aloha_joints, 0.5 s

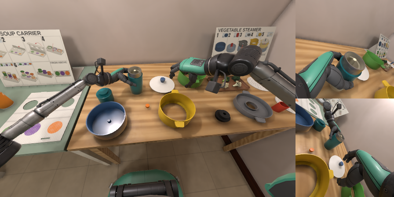R joints 38 65 -21 129 65 -59 -1, 505 -185 159, 33 2 -94, 66 71 24, 63, tips 15 8 124, 24 86 125, 7 86 125, -10 40 66, -22 39 59. L joints 57 41 -55 89 93 -30 34, 612 24 89, -9 -88 -46, -100 10 -1, 73, tips 15 -2 124, 24 -90 125, 6 -90 125, -10 -43 56, -22 -42 51. Torso joints 188. Base. Head -5 39. Camera 169 -7 448, 64 -6 -77, -8 -100 2
[1.002, 0.708, -0.953, 1.552, 1.631, -0.515, 0.593, 0.76, 0.015, -0.002, 0.124, 0.024, -0.090, 0.125, 0.006, -0.090, 0.125, -0.010, -0.043, 0.056, -0.022, -0.042, 0.051, 0.669, 1.139, -0.368, 2.259, 1.132, -1.025, -0.026, 0.66, 0.015, 0.008, 0.124, 0.024, 0.086, 0.125, 0.007, 0.086, 0.125, -0.010, 0.040, 0.066, -0.022, 0.039, 0.059, 0.188, 0.000, 0.000, 0.000, -0.081, 0.680]

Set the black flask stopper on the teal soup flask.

[1.001, 0.707, -0.955, 1.550, 1.633, -0.513, 0.589, 0.61, 0.016, -0.023, 0.124, 0.023, -0.079, 0.125, 0.006, -0.080, 0.124, -0.010, -0.043, 0.056, -0.021, -0.042, 0.051, 0.363, 1.763, -0.298, 2.297, 1.462, -0.489, -0.087, 0.65, 0.015, 0.008, 0.124, 0.024, 0.085, 0.125, 0.007, 0.086, 0.125, -0.010, 0.040, 0.066, -0.021, 0.039, 0.060, 0.188, 0.000, 0.000, 0.000, -0.080, 0.680]
